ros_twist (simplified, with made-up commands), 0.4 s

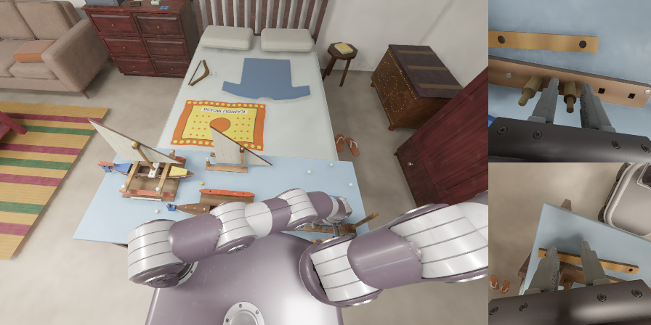R 167 -470 102, 0 0 -100, -50 86 0, 33. L 270 -300 38, 1 0 -100, 0 100 0, 34. Base. Head 5 57. Camera 10 2 913, 54 5 -84, 9 -100 0

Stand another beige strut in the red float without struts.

right_twist: {linear: {x: 0.000, y: 0.000, z: 0.000}, angular: {x: 0.00, y: 0.00, z: 0.00}}
right_gripper: {position: 0.033}
left_twist: {linear: {x: 0.001, y: 0.000, z: -0.002}, angular: {x: 0.00, y: 0.00, z: 0.00}}
left_gripper: {position: 0.000}
cmd_vel: {linear: {x: 0.000, y: 0.000}, angular: {z: 0.000}}
head: {pan: 0.00, tilt: 0.00}
